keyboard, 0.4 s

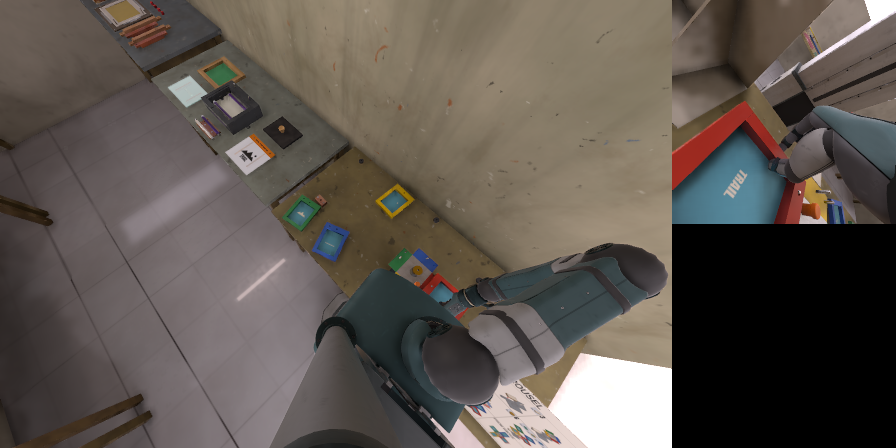R 405 970 13, -17 97 17, -73 0 -69, 4, tips 16 33 124, 16 59 125, 7 45 63. Base. Camera 1901, 0 93 36, 100 0 0

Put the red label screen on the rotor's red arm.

> f6 x4 thumb -2 -24 10 index -4 24 12
